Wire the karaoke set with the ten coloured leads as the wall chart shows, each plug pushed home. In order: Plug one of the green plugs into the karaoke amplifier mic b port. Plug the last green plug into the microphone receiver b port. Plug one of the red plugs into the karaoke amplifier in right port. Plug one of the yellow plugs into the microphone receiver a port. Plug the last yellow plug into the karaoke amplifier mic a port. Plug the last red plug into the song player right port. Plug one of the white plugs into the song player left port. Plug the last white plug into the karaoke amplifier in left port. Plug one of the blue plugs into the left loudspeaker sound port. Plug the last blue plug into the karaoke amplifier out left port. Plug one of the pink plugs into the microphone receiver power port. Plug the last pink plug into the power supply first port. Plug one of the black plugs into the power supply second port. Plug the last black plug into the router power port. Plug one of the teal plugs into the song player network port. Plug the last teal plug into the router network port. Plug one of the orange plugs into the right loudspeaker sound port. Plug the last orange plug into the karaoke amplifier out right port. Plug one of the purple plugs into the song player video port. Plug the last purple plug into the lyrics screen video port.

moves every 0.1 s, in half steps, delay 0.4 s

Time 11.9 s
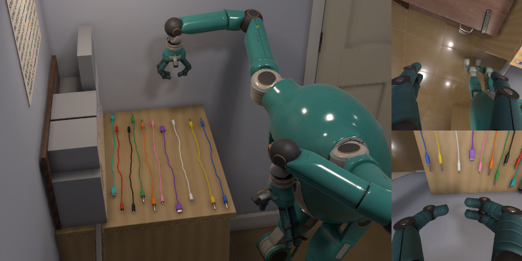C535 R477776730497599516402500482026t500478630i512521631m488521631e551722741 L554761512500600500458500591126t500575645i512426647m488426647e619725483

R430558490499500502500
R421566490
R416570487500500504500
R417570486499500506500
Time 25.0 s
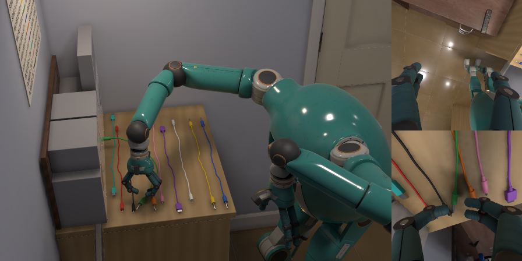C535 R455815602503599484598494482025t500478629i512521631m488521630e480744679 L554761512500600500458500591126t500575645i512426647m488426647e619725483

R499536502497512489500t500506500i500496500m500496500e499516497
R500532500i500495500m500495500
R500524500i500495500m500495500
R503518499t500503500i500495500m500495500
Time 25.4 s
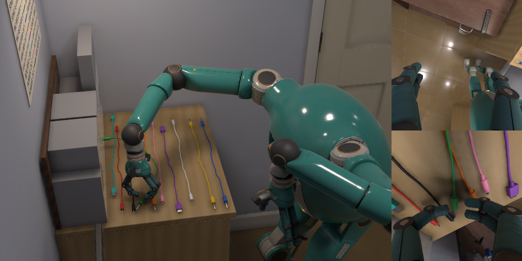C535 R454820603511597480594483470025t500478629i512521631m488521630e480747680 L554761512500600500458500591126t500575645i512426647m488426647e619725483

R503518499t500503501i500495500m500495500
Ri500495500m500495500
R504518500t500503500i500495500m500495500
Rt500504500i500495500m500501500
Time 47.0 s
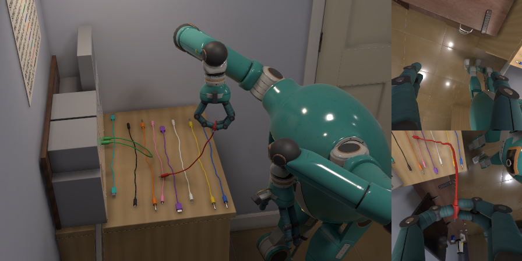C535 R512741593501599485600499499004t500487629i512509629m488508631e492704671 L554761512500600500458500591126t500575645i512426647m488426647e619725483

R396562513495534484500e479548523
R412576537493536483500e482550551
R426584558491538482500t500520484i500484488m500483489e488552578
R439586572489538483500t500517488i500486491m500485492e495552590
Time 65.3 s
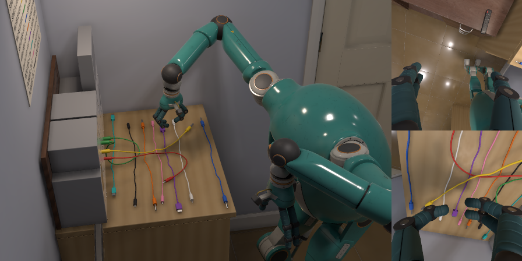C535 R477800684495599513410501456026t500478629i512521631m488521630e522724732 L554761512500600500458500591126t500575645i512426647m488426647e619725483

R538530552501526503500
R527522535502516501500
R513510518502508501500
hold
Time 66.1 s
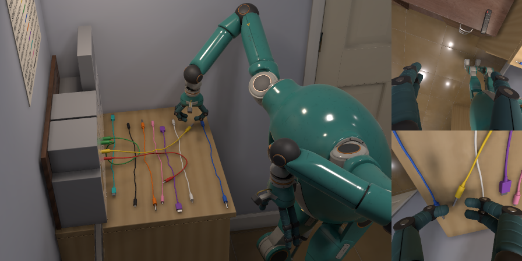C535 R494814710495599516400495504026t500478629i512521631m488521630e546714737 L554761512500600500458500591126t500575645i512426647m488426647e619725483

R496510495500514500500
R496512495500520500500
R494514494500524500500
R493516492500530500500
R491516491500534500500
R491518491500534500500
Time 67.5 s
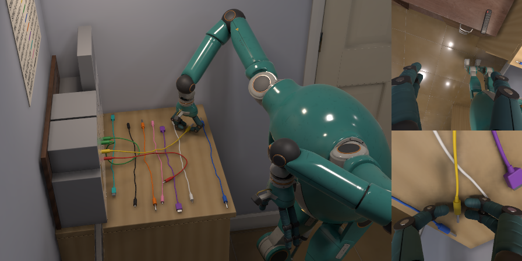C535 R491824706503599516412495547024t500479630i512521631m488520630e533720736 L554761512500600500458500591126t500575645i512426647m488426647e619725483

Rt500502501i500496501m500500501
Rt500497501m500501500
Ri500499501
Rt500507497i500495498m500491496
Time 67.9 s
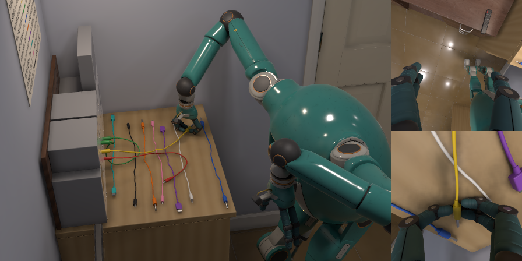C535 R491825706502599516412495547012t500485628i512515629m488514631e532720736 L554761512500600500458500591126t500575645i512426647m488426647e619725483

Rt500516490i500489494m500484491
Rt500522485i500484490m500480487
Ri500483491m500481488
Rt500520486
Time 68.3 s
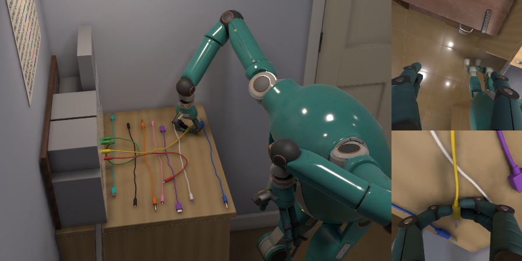C535 R490826706502599516412494547011t500484628i512512629m488514631e532720736 L554761512500600500458500591126t500575645i512426647m488426647e619725483

Rt500520486i500483491
R502506501m500480489
hold
hold
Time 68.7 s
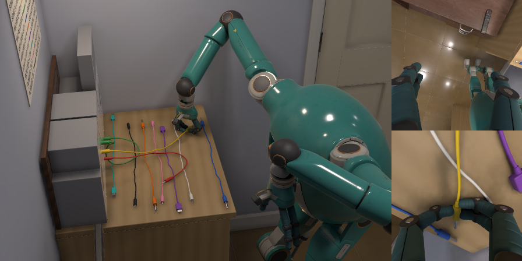C535 R491826706502599516412495547006t500488627i512510628m488511629e532721736 L554761512500600500458500591126t500575645i512426647m488426647e619725483

hold
hold
hold
hold
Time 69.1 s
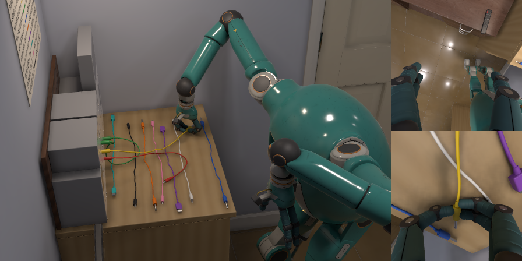C535 R490826706502599516412494547005t500488627i512510628m488511630e532721736 L554761512500600500458500591126t500575645i512426647m488426647e619725483

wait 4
R502486501501498498500
R498464499501494498500
R489442492500478500500i500483490e528490508
R481432481500460500500t500518489i500485492m500482490
R468436470501448498500t500516490i500487493m500484491
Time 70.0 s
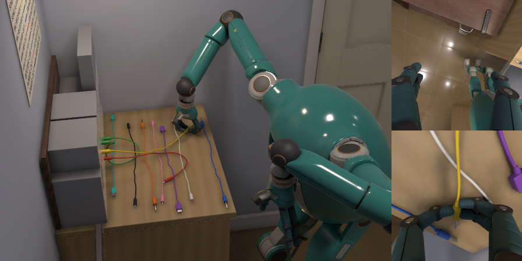C535 R491826706502599516412495547005t500488627i512510629m488511630e532720736 L554761512500600500458500591126t500575645i512426647m488426647e619725483

R461446459499442497500
R453454452499440497500
R451466451501440498500
R449478451501440498500
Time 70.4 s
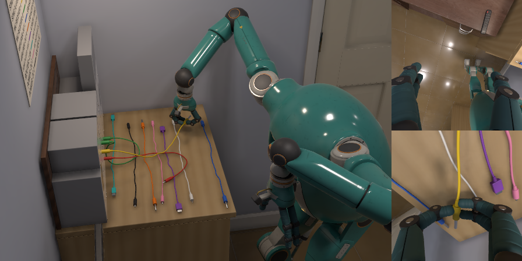C535 R488813704499599516404495527005t500488628i512510630m488511631e537718737 L554761512500600500458500591126t500575645i512426647m488426647e619725483

R448486452500440500500
R445492455500440500500
R445498458501440498500
R445506459501438498500
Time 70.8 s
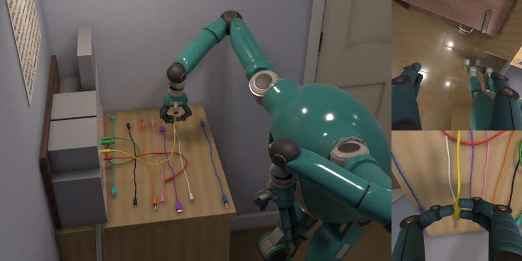C535 R477804694494599514402497482006t500488628i512510630m488511631e531721736 L554761512500600500458500591126t500575645i512426647m488426647e619725483

R443510463500438500500
R442514465502440501500
R441516466502440501500
R439520466503438499500
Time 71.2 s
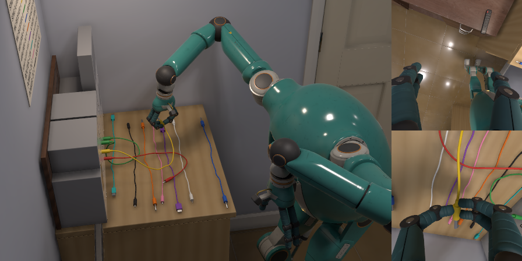C535 R466803684490599510420498441006t500488628i512510630m488511631e521726732 L554761512500600500458500591126t500575645i512426647m488426647e619725483

R438522467503438499500
R434526470502440501500
R432530471502440501500e457528461
R435530473502446501500t500518489i500485492m500483490e458524460
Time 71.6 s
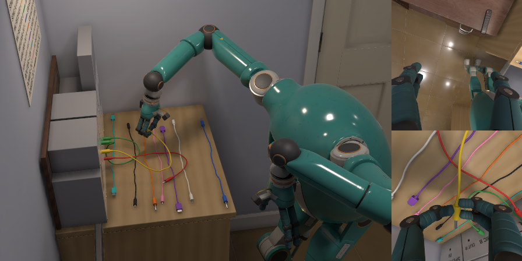C535 R453806676487599505454498411006t500488628i512510630m488511631e511731727 L554761512500600500458500591126t500575645i512426647m488426647e619725483

R441526475502454501500
R454522485502464501500t500517490i500486492m500484491
R466518491502476501500t500517489m500483490
R481508497499488502500
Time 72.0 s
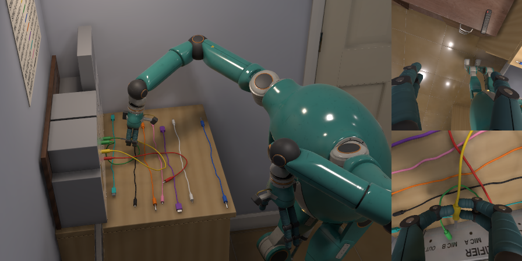C535 R438812669487599500497500400005t500488628i512510630m488511631e501738720 L554761512501600500458500591126t500575645i512426647m488426647e619725483

R494502499499496502500
hold
hold
hold
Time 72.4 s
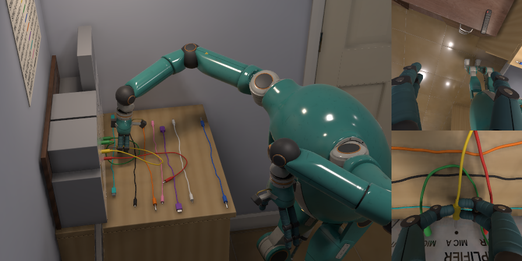C535 R429816665487599497521500402005t500488629i512510630m488511631e494743713 L554761512500600500458500591126t500575645i512426647m488426647e619725483

hold
R498500499501498498500
R496500500502496496500
R491498500502496496500
R490498502502494496500
R491500500
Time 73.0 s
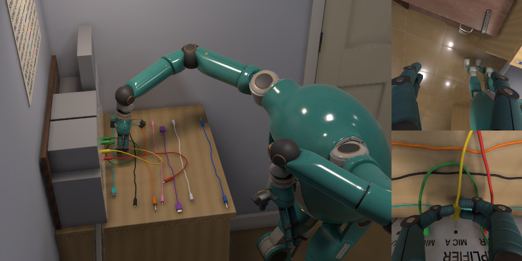C535 R429816665486599497522500402005t500488629i512510630m488511631e494744712 L554761512500600500458500591126t500575645i512426647m488426647e619725483

R491500500499496497500
R491500500
R489500499
R489500499
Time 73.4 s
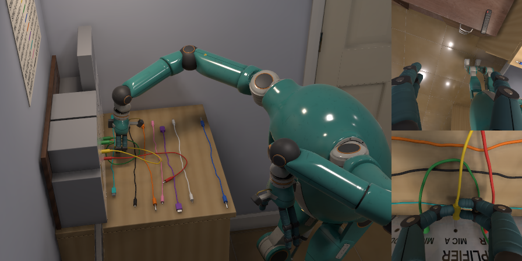C535 R427816665489599498525500403005t500488629i512510630m488511631e492744710 L554761512500600500458500591126t500575645i512426647m488426647e619725483

R489500499502500501500
R489500499
R489500499
R490500497499500502500
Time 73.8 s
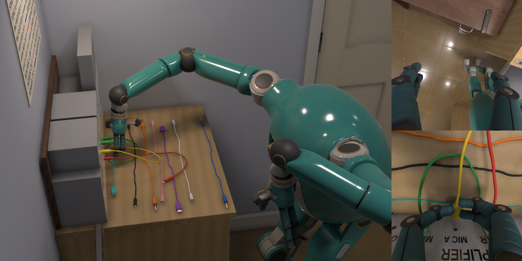C535 R425816665490599497527500404005t500488629i512510630m488511631e491745709 L554761512500600500458500591126t500575645i512426647m488426647e619725483

R488500498
R488500498t500518487i500485490m500482489
R486500497t500520486i500483489m500480488
R481500497t500522483i500481487m500479486
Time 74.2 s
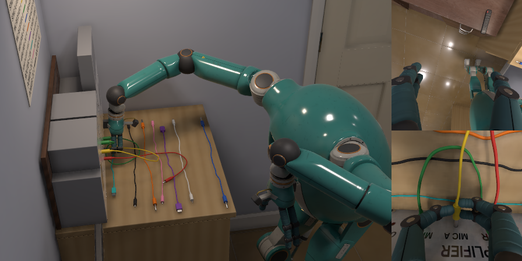C535 R423816665490599498527500404005t500488629i512510631m488511631e490746707 L554761512500600500458500591126t500575645i512426647m488426647e619725483

R481502497m500478486
R484500496
R480500496t500522483m500478485
R477502497
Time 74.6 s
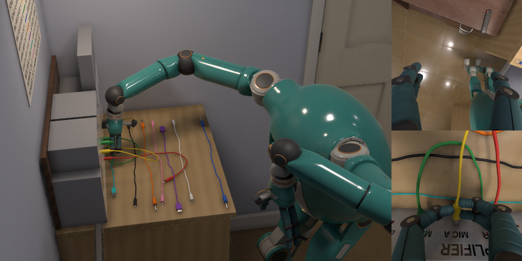C535 R421816665489599497527500404005t500488629i512510630m488511631e489747706 L554761512500600500458500591126t500575645i512426647m488426647e619725483

R473500495
R471500496
R475502496499500502500
R481502497
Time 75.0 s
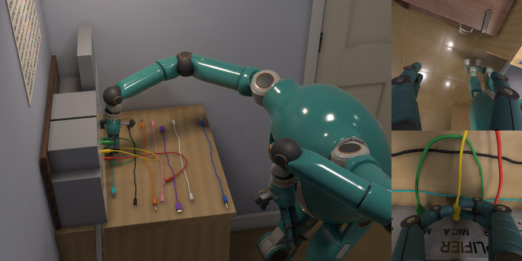C535 R420816664490599497527500404005t500488628i512510630m488511631e488748704 L554761512500600500458500591126t500575645i512426647m488426647e619725483

hold
hold
hold
R488502498t500520485i500483489m500480487
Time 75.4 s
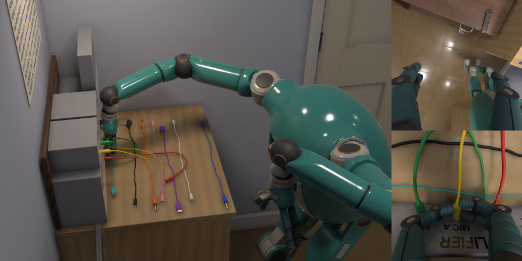C535 R417816664490599497527500404005t500488628i512510630m488511631e487748702 L554761512500600500458500591126t500575645i512426647m488426647e619725483

R492502498t500510493i500492495m500490494
Rt500498499i500503499m500502498
R492500498t500494501i500507500m500506499
R498484499t500493502i500507501m500506500
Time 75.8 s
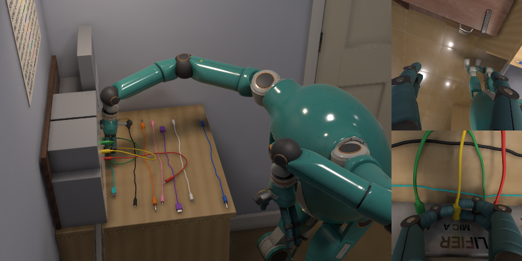C535 R417816664489599497527500404005t500488628i512510630m488511631e487748702 L554761512500600500458500591126t500575645i512426647m488426647e619725483

R511468501t500494502i500506501m500506500
R540460510500494500500t500498501i500502501
R566460517500488500500t500497500i500503500m500503500
R589460515497482501500i500502500
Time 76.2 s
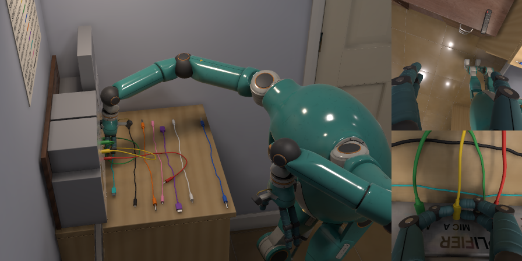C535 R417816664488599497527500404011t500486628i512513629m488513630e488748702 L554761512500600500458500591126t500575645i512426647m488426647e619725483

R604462505496476500500
R611466486496472498500
R608472467496470498500
R599484441496470498500
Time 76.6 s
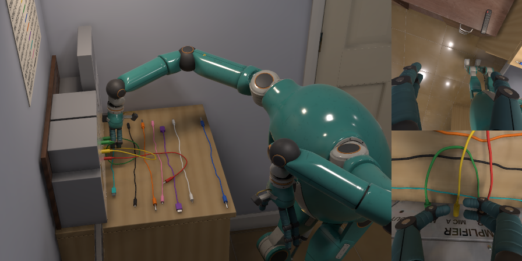C535 R424808666488599496531500405021t500480630i512518631m488519630e492743710 L554761512500600500458500591126t500575645i512426647m488426647e619725483

R592500424496470498500e504486500
R580514413495472497500e485498485
R573522405495472497500e468516472
R567532404496474498500e458528464
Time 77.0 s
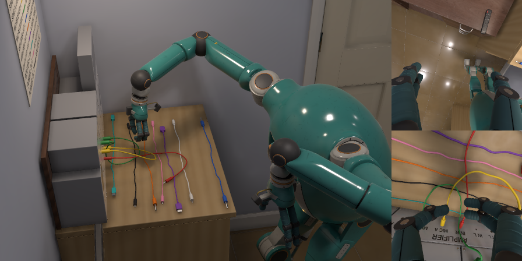C535 R448801664488599492549499413024t500479630i512520631m488520630e504735723 L554761512500600500458500591126t500575645i512426647m488426647e619725483

R562536408496478498500e454532455
R554538420e455530452
R544536435498496499500
R532532452
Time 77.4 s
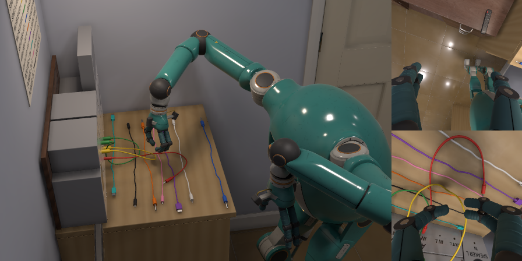C535 R466803646491599487567496426024t500479630i512520631m488520630e502735720 L554761512500600500458500591126t500575645i512426647m488426647e619725483

R519524469
R510514485
hold
hold
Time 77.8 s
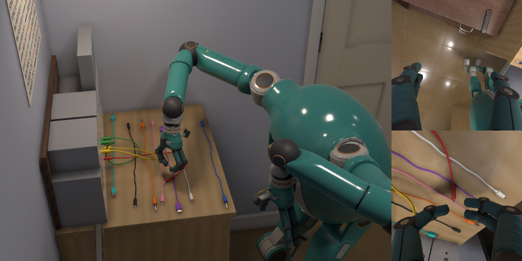C535 R478811629493599485574495433024t500479630i512520631m488520630e493741710 L554761512501600500458500591126t500575645i512426647m488426647e619725483

hold
hold
R494510508504502497500
R486520518508502498500
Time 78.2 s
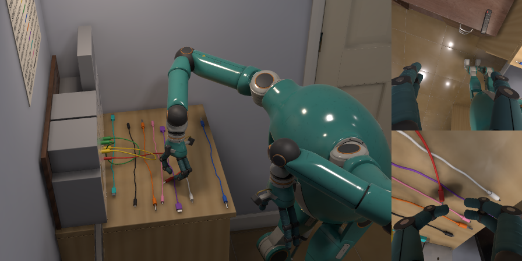C535 R481814625493599485574495433024t500479630i512520631m488520630e490744707 L554761512500600500458500591126t500575645i512426647m488426647e619725483

R482528526512504495500
R479534532513506493500t500503500i500497500m500497500
R484538526509504496500t500505498i500497499m500497499
R492540516505502498500t500503500i500497500m500498500
R496532507503502499500t500504498i500497499m500497499
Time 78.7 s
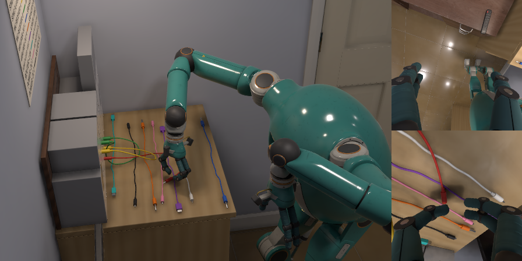C535 R479816626494599488573496432024t500479630i512520631m488520630e490745706 L554761512500600500458500591126t500575645i512426647m488426647e619725483

R500524500t500500501i500500501m500499501
R505516496t500502499i500497500m500497499
R508512493t500498501i500503503m500500501
R513512489i500502504m500501501
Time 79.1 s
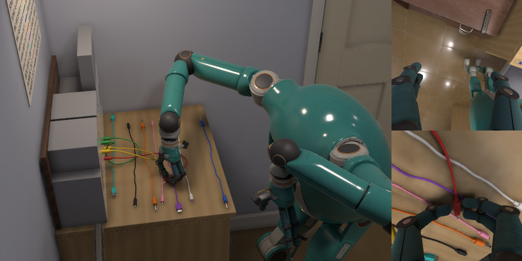C535 R476824632497600495571498430018t500482629i512517630m488517630e490748706 L554761512500600500458500591126t500575645i512426647m488426647e619725483

R514510487t500502502i500501505m500497501
R509508491488500505500i500500505m500496501
R503504499479500509500t500504502i500500505m500496501
R501506503486500506500t500498501i500500504m500495500
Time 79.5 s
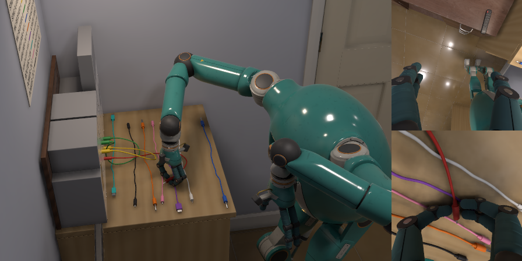C535 R477826631497600495571498429014t500484627i512513626m488515630e489749705 L554761512500600500458500591126t500575645i512426647m488426647e619725483

R499508502495500502500t500499501i500503504m500499500
R500510500t500509496i500496500m500492496
R499510502t500518490i500490496m500486491
Rt500523483i500484491m500481486
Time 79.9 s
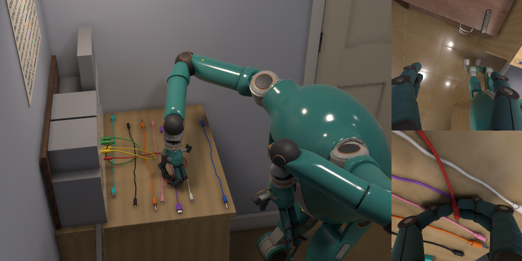C535 R478825629493599488571496429009t500485629i512509627m488512631e491749708 L554761512500600500458500591126t500575645i512426647m488426647e619725483

Rt500522484m500482487
Rt500521485
hold
Ri500483491m500481488
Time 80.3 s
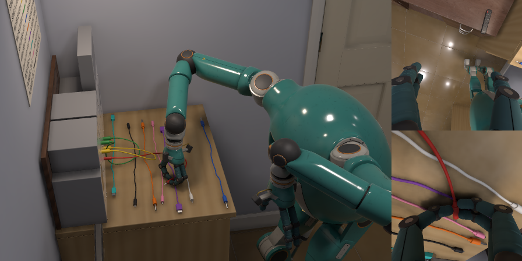C535 R478825629493599485571495430005t500487628i512509627m488509630e491748709 L554761512500600500458500591126t500575645i512426647m488426647e619725483

hold
hold
hold
hold
hold
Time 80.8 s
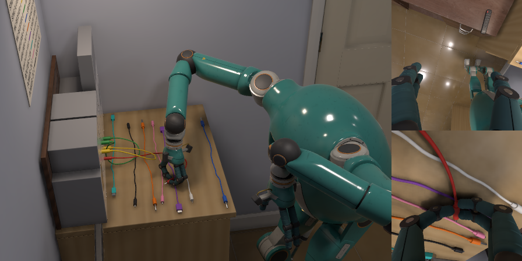C535 R478825629493599485571495430004t500488627i512509627m488509630e491748709 L554761512500600500458500591126t500575645i512426647m488426647e619725483

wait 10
R499490502
R497466505500502500500
R487440516500508500500t500522484i500482489m500480487
R476422533502514501500
R459414555502520501500
R446418569502524501500
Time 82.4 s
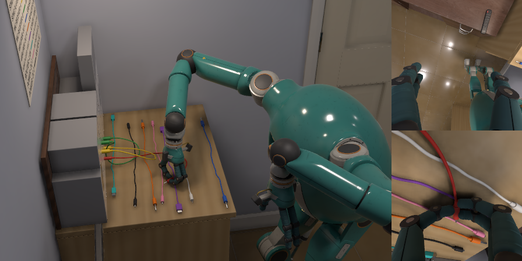C535 R478824630493599486571495429003t500488628i512509629m488509630e492748709 L554761512500600500458500591126t500575645i512426647m488426647e619725483

R433426575504528502500
R425436578504530502500
R415448579504530500500e519478515
R406464575504530500500e505488503
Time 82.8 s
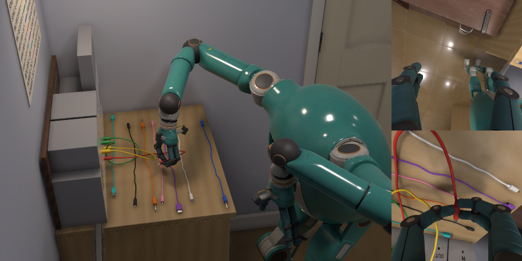C535 R471807639491599487562496421003t500489628i512509629m488509630e497740715 L554761512500600500458500591126t500575645i512426647m488426647e619725483

R397478570504530500500
R396492565504526500500
R403500551504522502500
R414504538502518501500
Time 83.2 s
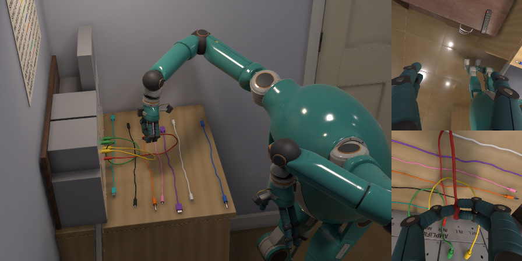C535 R454794655488599492543498410003t500489628i512509629m488509630e503733721 L554761512500600500458500591126t500575645i512426647m488426647e619725483

R432506525502512501500
R454504514
R477502506
hold
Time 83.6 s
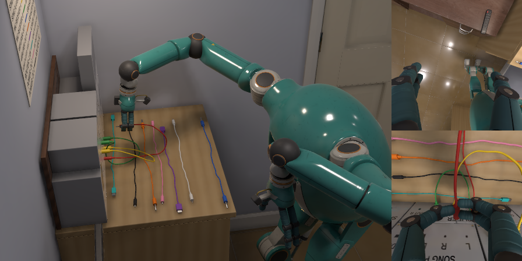C535 R432792667487599496526499403003t500489628i512509629m488509630e499735717 L554761512500600500458500591126t500575645i512426647m488426647e619725483

hold
R500502500
R500502500
hold
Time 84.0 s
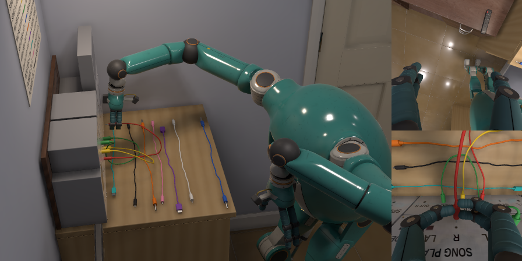C535 R424793670487599497522500402003t500489628i512509629m488509630e494738712 L554761512500600500458500591126t500575645i512426647m488426647e619725483

hold
hold
hold
hold
hold
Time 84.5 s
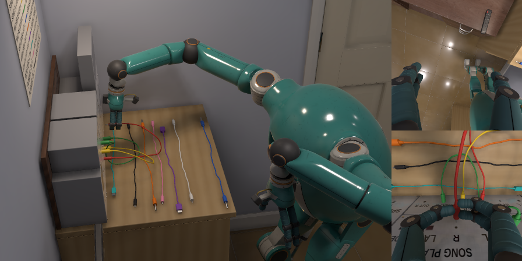C535 R424793670487599497522500402003t500489628i512509629m488509630e494738712 L554761512500600500458500591126t500575645i512426647m488426647e619725483

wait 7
R498500499
R494498499501500498500
R491498500
R491500500501498498500
R493500501501498498500
R491498500
R492498498501500498500
R490500497
